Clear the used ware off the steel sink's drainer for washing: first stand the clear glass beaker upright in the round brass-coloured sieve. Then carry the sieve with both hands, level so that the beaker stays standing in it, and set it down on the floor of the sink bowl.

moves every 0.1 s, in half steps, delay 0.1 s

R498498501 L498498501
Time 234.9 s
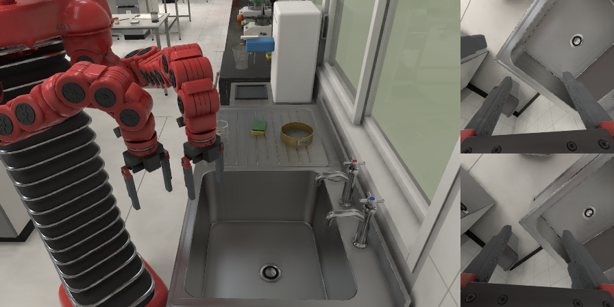C534 R447632408500600500573500568080e399570409 L479633416500600500573500568080e459569461

R498502501 L496502501
R498514501e502516499 L496514501e499514496
R496532501e502534499 L498532501e501534496
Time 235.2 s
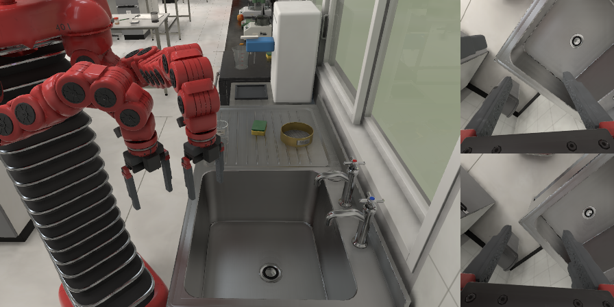C534 R447633408500600500573500568080e399571409 L479633416500600500573500568080e459569461

R496550499e502552499 L498548501e501552496
R498560500e502560499 L498560500e501560496
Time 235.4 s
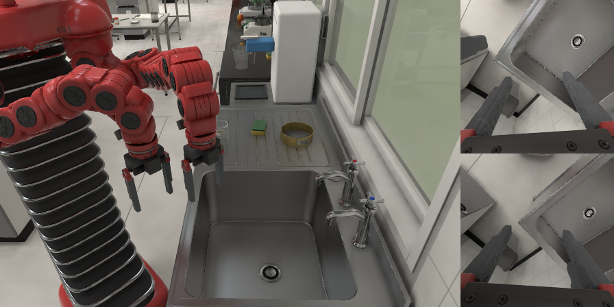C534 R447636408500600500573500568080e399575409 L479637416500600500573500568080e459574461

R498560500e502556499 L498560501e499556496
R498556501e502554500 L498556501e501554496
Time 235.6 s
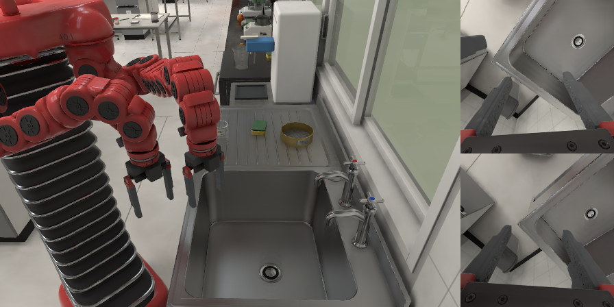C534 R447642408500600500573500568080e399581409 L479643416500600500573500568080e459579461

R496552501e502554499 L498552501e501552496
R496550501e502554499 L498550501e501552496
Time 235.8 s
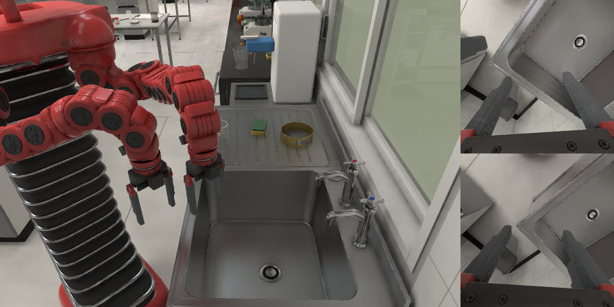C534 R447647408500600500573500568080e398585409 L479648416500600500574500568080e459584461

R498542501e504550499 L498542501e501548496
R498526501e504534499 L498524501e502530492
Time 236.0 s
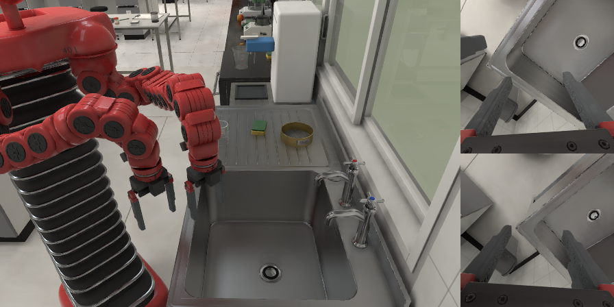C534 R447652408500600500573500568080e399590409 L479653416500600500574500568080e459589461

hold
hold
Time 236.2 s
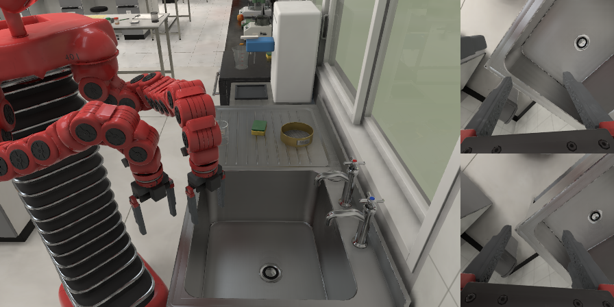C534 R447654408500600500574500568080e399592409 L479655416500600500573500568080e459591461

hold
hold
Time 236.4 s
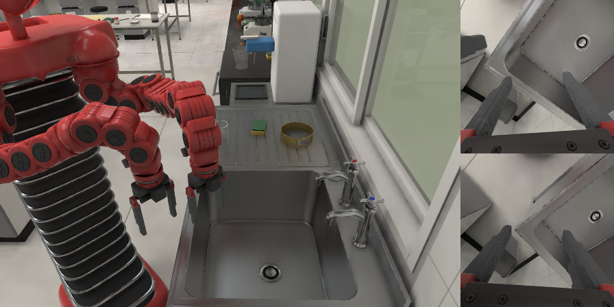C534 R447654408500600500573500568080e399592409 L479655416500600500573500568080e459590461

hold
L500500502
L512508518497502503500
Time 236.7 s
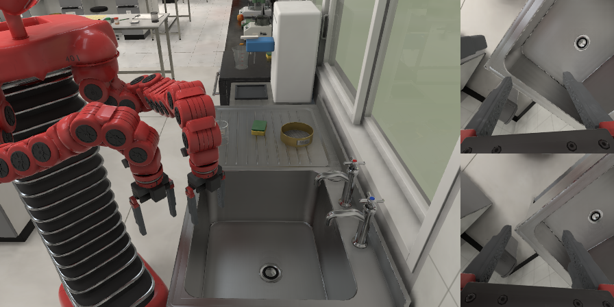C534 R447654408500600500573500568080e399592409 L479655416500600500573500568080e459591461

Re500500498 L528516536494502507500e533538533
Re502500499 L549528558489504512500e552552557
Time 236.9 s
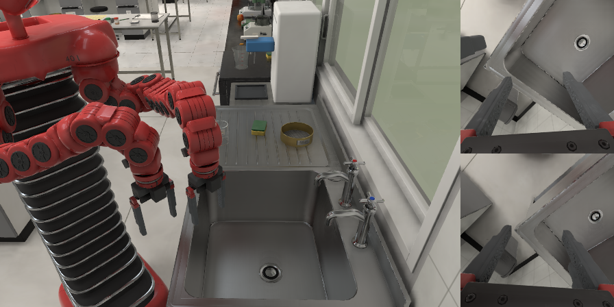C534 R447654408500600500573500568080e399592409 L480656417499600499574501567080e462593464

L564540574485506517500e561546576
L573544585483506518500
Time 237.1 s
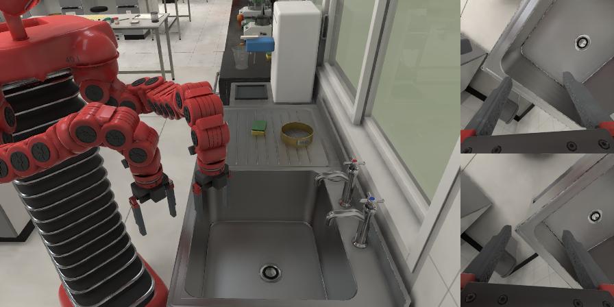C534 R447654408500600500574500568080e399592409 L485658422495600496575507566080e467598470

Re504500501 L572546591483506518500e566518589
L568542596483506516500e561520592
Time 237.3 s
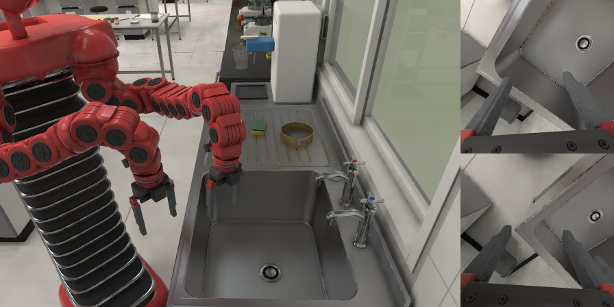C534 R447654408500600500573500568080e399592409 L494664432487599490576517563080e472601478

L565538601484504514500e553504592
L558532604481504510500
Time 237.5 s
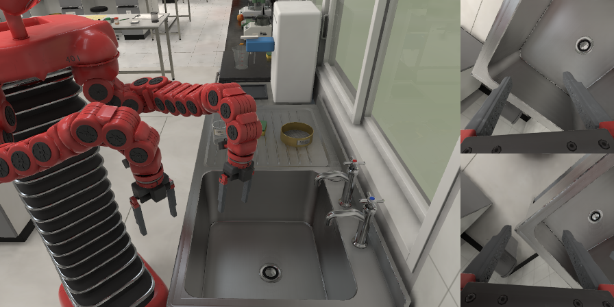C534 R448654408500600500573500568080e399591409 L500668440482597485576524561080e478601486

L552532610483504508500e538528601
L546528609482504506500e530518599
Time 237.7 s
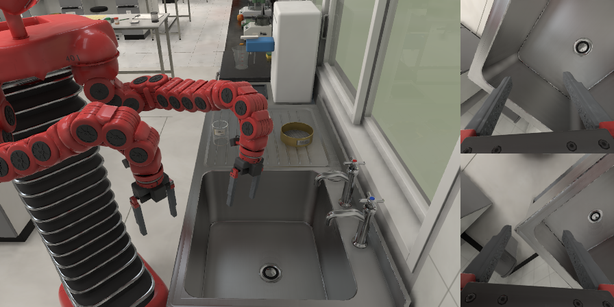C534 R447655408500600500573500568080e399592409 L504670448479596481575528560080e481604496

L543530614482504506500e531516595
L538526619483504504500e524512601
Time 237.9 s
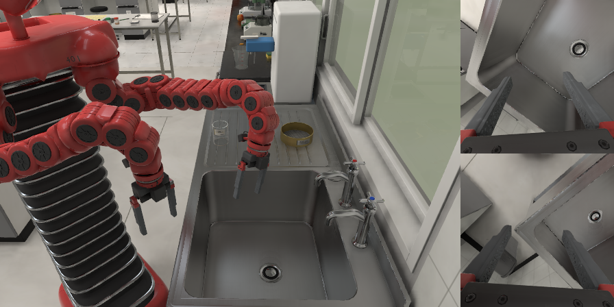C534 R447654408500600500573500568080e399592409 L509674460476594475576534556080e484605505

L531522621483504502500e518512600
Re504498499 L522518623484504500500e509514601
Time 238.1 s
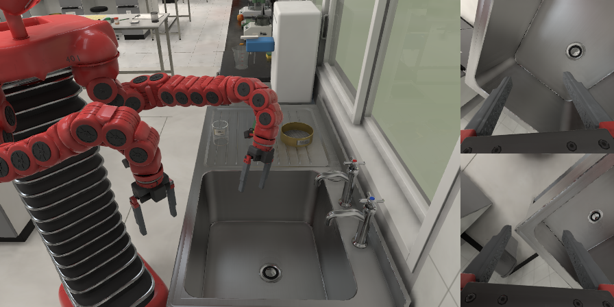C534 R447654408500600500573500568080e399592409 L512676468475592471576537554080e485606514

L513514625484504498500e503506600
L509510626484504498500e498508603
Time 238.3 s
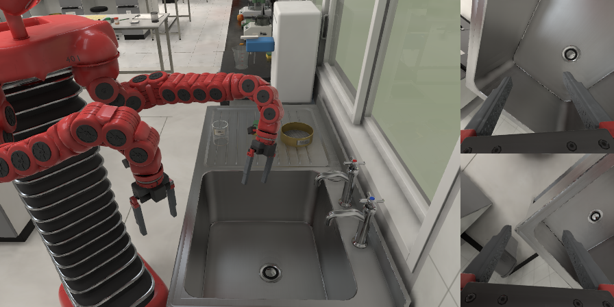C534 R447654408500600500573500568080e399592409 L514678479475591466576540551080e486608524

Re506498500 L504510627484502498500e494516602
L498510628485502496500
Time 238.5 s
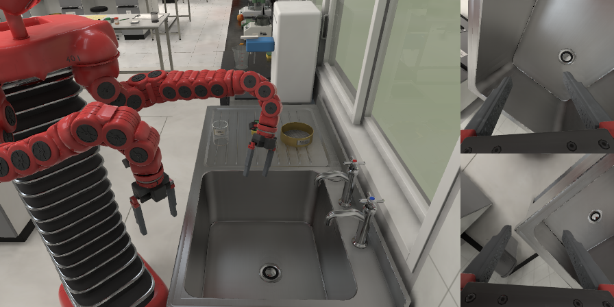C534 R447654408500600500573500568080e399592409 L515679491475589462577542548080e485608533

L494510627483502494500e482514603
L486512627482502491500
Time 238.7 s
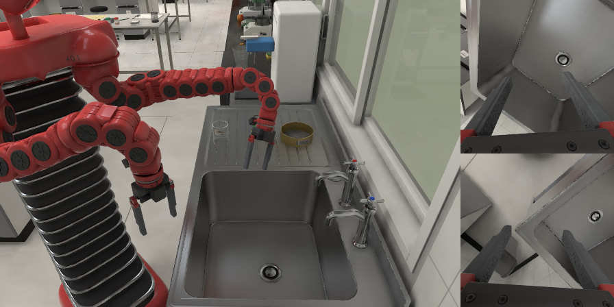C534 R447654408500600500573500568080e399592409 L515680505476587456578544544080e483611543

L482508626482502489500
L472510623482500489500
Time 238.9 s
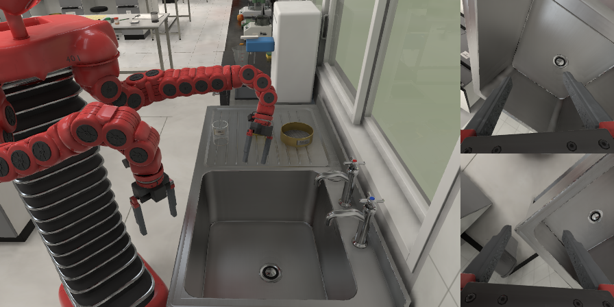C534 R447654408500600500573500568080e399592409 L515681513478585452580544542080e480613553

L471508623481500487500
L464504623481500487500
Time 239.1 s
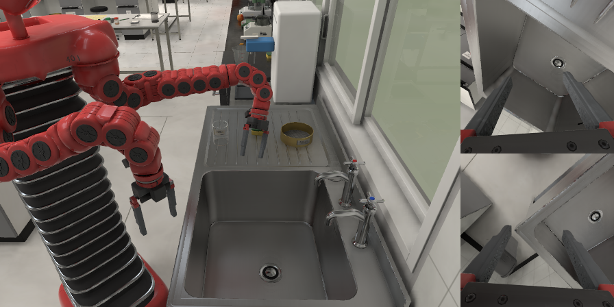C534 R447654408500600500573500568080e399592409 L513682524482583448581543540080e475618562

L460500622481500485500
L451494618482502483500
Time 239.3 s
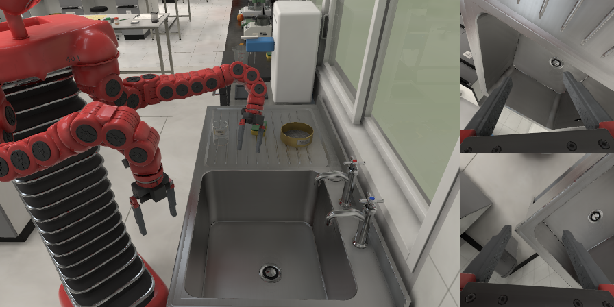C534 R447654408500600500573500568080e399592409 L509683538486580442584541536080e470623571

L447484617482502481500e451410595
L443478616483502477500e443412595
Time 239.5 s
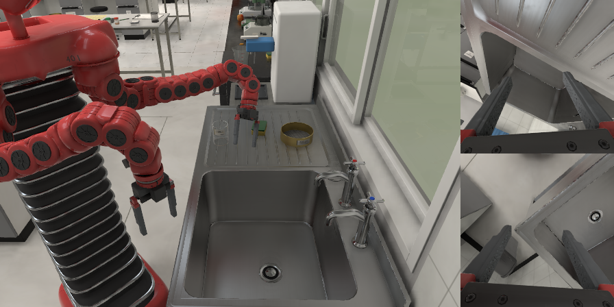C534 R448654408500600500573500568080e399592409 L506682546489578438586539534080e465621580

L435476617484500475500e437420591
L428476626487496472500e421456591
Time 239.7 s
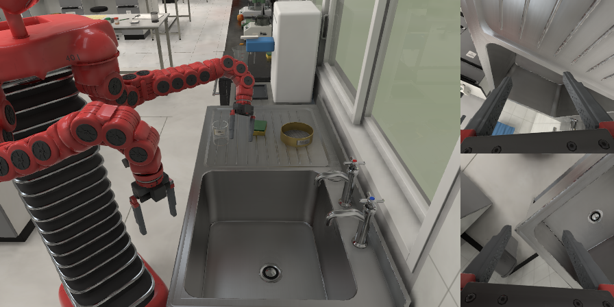C534 R447654408500600500573500568080e399592409 L502681555494575434588535531080e459612588

L432476611489498470500e411490580
L431478608491496469500e402500576
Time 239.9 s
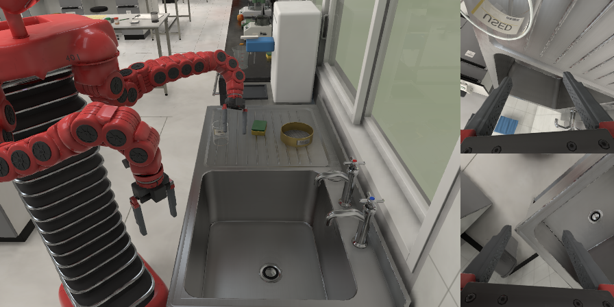C534 R447654408500600500573500568080e399592409 L494678569503572430591527531080e451610596

L430480604492496465500e399494571
L427482601492494465500e400494567
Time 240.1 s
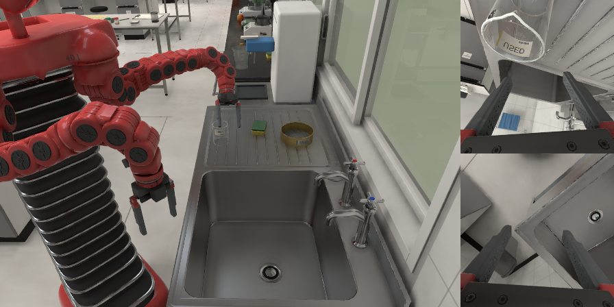C534 R447655408500600500573500568080e399593409 L490677576509570429593520532080e442610602

L430484596494494466500e414496561
L446502575495496472500e436510548
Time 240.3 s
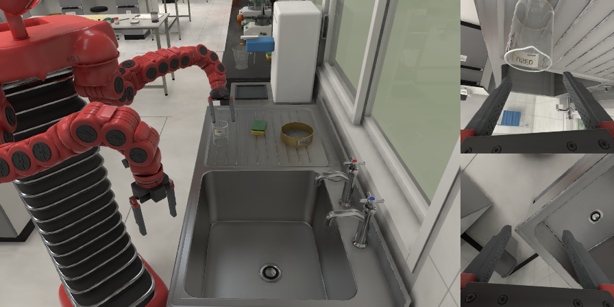C534 R447654408500600500574500568080e399592409 L484675585518567428594510533080e433609608

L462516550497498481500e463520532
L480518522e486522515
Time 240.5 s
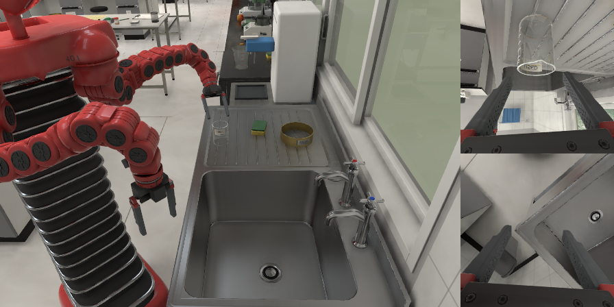C534 R447654408500600500573500568080e399592409 L479676592525564427594502535080e429611612

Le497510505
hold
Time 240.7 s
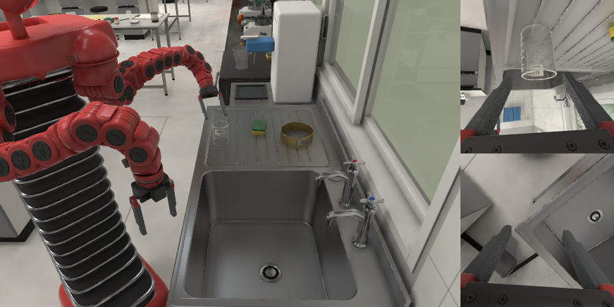C534 R448654408500600500573500568080e399592409 L478678594527563427594500534080e429612612

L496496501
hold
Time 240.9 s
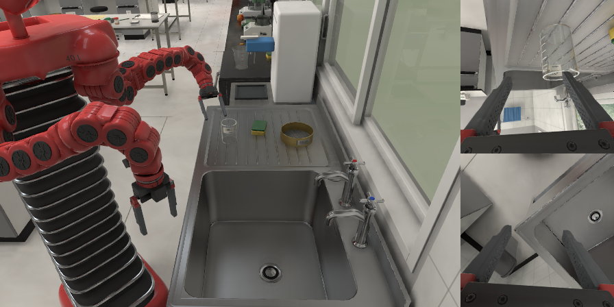C534 R447654408500600500573500568080e399592409 L477678594527563427594500534080e429612612

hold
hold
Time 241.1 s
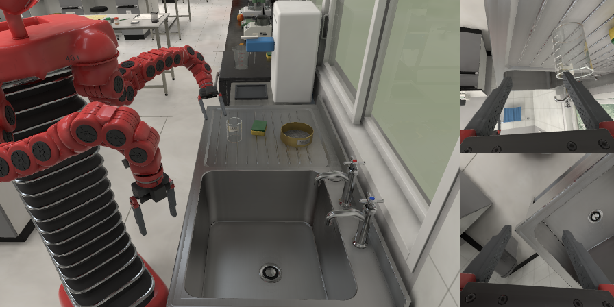C534 R447654408500600500573500568080e399592409 L477678594526563427594500534080e429612612

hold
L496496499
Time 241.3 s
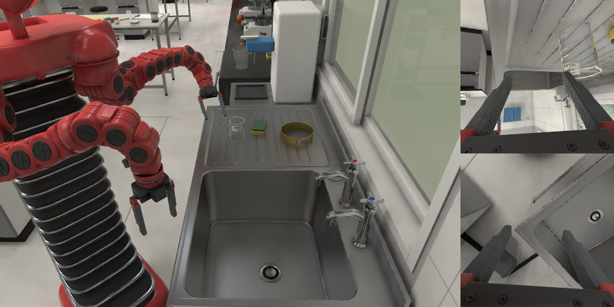C534 R447654408500600500573500568080e399592409 L477678594526563427594501534080e429612612

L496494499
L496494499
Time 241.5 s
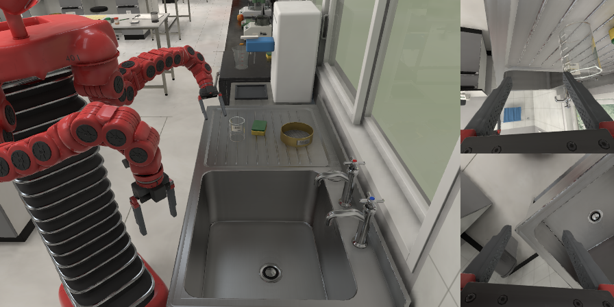C534 R447654408500600500573500568080e399592409 L477678594526563427594501534080e429612612

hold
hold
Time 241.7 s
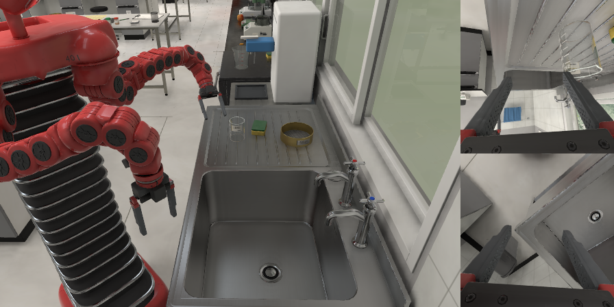C534 R447654408500600500573500568080e399592409 L477678594526563427594501534080e429611612

L505498505499492498500
L514498510497486497500
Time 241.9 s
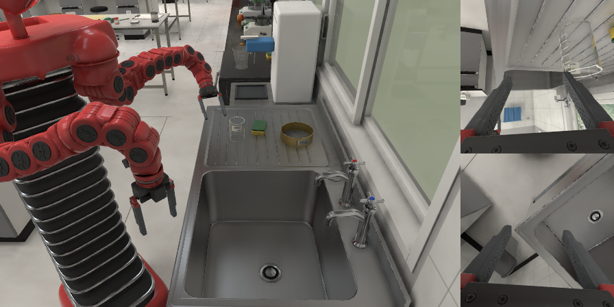C534 R447654408500600500573500568080e399592409 L478678594527563427594500535080e429611612

L527498515495476495500
L536500520493470494500
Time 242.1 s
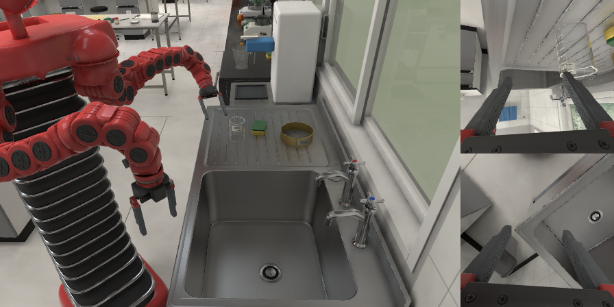C534 R447654408500600500573500568080e399592409 L481678596535561429590500543080e428612613

L543500524491464494500
L549502525491460494500
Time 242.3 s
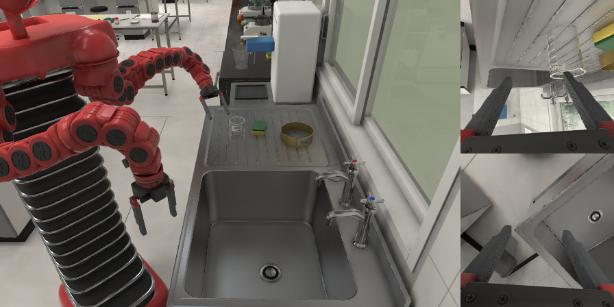C534 R447654408500600500573500568080e399592409 L484678597541559430586499550080e427612613

L553510518491462494500
L557518502493466494500
